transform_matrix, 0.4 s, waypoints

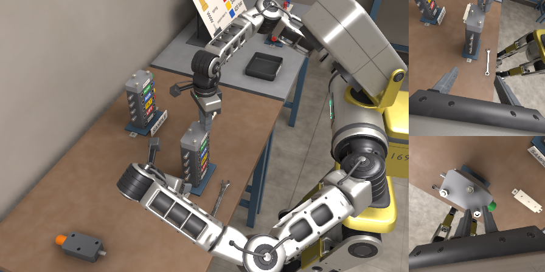R 452 -5 1065, 0 0 -100, 57 -82 0, 24. L 489 244 1081, -14 -65 -75, -98 22 0, 79. Base. Camera 289 853 1856, 14 -71 -69, -98 -19 0
right matrix: 0.824 0.566 -0.001 0.452 0.566 -0.824 -0.002 -0.005 -0.002 0.001 -1.000 1.065; gripper: 0.024
left matrix: -0.162 -0.976 -0.143 0.489 -0.728 0.216 -0.651 0.244 0.666 -0.001 -0.746 1.081; gripper: 0.079
base: 0.000 0.000 0.000

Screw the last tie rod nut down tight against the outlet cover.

right matrix: 0.015 1.000 0.002 0.451 1.000 -0.015 -0.002 -0.005 -0.002 0.002 -1.000 1.064
left matrix: -0.162 -0.976 -0.143 0.489 -0.727 0.216 -0.652 0.244 0.667 -0.001 -0.745 1.081
